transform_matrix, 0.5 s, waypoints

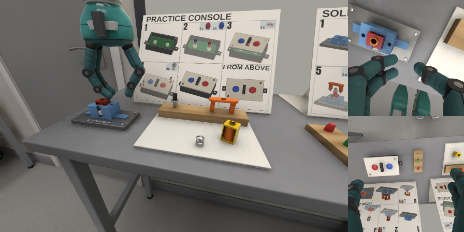R 402 -309 375, 0 0 -100, 0 100 0, 126, tips 0 -75 146, 12 74 147, -12 74 147. L 444 207 88, -1 1 -100, 30 -95 -2, 23, tips 0 20 145, 12 -20 146, -12 -19 146. Base. Head 14 28. Camera 196 22 178, 86 21 -47, 24 -97 0
right matrix: -1.000 0.001 0.002 0.402 0.001 1.000 0.001 -0.309 -0.002 0.001 -1.000 0.375; gripper: 0.126; thumb: 0.000 -0.075 0.146; index: 0.012 0.074 0.147; middle: -0.012 0.074 0.147
left matrix: 0.953 0.301 -0.013 0.444 0.302 -0.953 0.015 0.207 -0.008 -0.018 -1.000 0.088; gripper: 0.023; thumb: 0.000 0.020 0.145; index: 0.012 -0.020 0.146; middle: -0.012 -0.019 0.146
base: 0.000 0.000 0.000
head: 0.240 0.491

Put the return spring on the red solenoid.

left matrix: 0.614 0.789 -0.014 0.425 0.789 -0.614 0.002 0.108 -0.007 -0.013 -1.000 0.089; gripper: 0.026; thumb: 0.000 0.022 0.145; index: 0.012 -0.021 0.146; middle: -0.012 -0.021 0.146
